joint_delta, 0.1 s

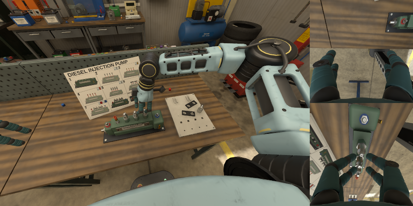R joints 105 30 -104 105 107 -68 -116, 423 -15 190, -4 24 -97, -99 -13 1, 21, tips 18 -18 131, 19 19 131, -19 19 131, -19 -18 131. L joints 119 97 -90 124 -76 116 -59, 316 398 306, 0 0 -100, 0 -100 0, 112, tips 19 66 131, 19 -66 131, -19 -66 131, -19 66 131. Torso joints 782. Base. Head -13 52. Camera 127 -15 596, 60 -14 -78, -22 -98 0

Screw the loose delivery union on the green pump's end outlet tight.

R454472544438539405119501t500500500i500500500m500500500r500500500 B500500500
